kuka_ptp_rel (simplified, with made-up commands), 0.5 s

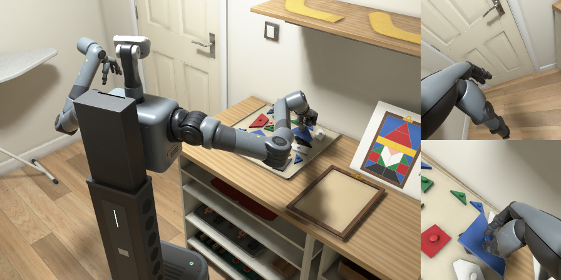R joints 9 79 -12 103 52 -61 47, 578 -508 81, 0 -1 -100, 92 -38 0, 2, tips 17 32 124, 24 57 125, 6 44 70, -13 40 62. L joints 8 49 31 131 58 -108 16, 450 426 228, 0 0 -100, -100 0 0, 96, tips 17 13 122, 29 -106 123, 6 -107 125, -18 -107 121. Torso joints 575. Base. Camera -998 -796 1105, 74 36 -57, 42 -91 -3

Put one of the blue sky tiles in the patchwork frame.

R: PTP_REL {A1 -23.55, A2 2.20, A3 18.66, A4 5.24, A5 -7.89, A6 -13.31, A7 29.85}
R: GRIP(0.0)
L: PTP_REL {A1 -0.01, A2 -0.01, A3 0.03, A4 0.06, A5 0.02, A6 -0.03, A7 0.02}
